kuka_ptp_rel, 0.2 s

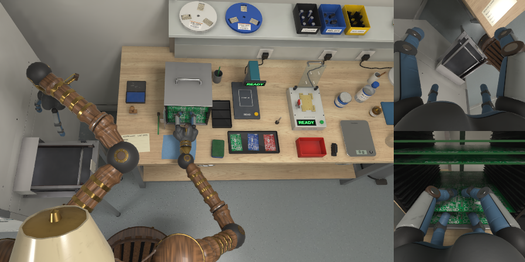R joints -102 -38 73 102 136 34 37, 818 -296 74, 99 -1 -11, -8 -70 -70, 23, tips 0 -21 179, 20 0 180, 0 22 179, -22 0 179. L joints -47 96 81 98 -97 -98 39, 705 234 337, 0 0 -100, 0 -100 0, 195, tips 0 110 179, 110 0 179, 0 -110 179, -110 0 179. Torso joints 428. Camera 101 -229 1574, 38 -8 -92, -3 -100 7

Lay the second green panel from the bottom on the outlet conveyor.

R: PTP_REL {A1 -0.16, A2 -0.02, A3 0.14, A4 -0.10, A5 0.06, A6 -0.02, A7 -0.01}
R: GRIP(12.8)
R: SET_thumb({thumb_x 0.0, thumb_y 3.2, thumb_z 0.0})
R: SET_index({index_x -3.9, index_y 0.0, index_z 0.2})
R: SET_middle({middle_x 0.0, middle_y -3.5, middle_z 0.2})
R: SET_ring({ring_x 3.4, ring_y 0.0, ring_z 0.1})
L: PTP_REL {A1 0.03, A2 0.00, A3 0.00, A4 -0.05, A5 0.00, A6 -0.01, A7 0.02}
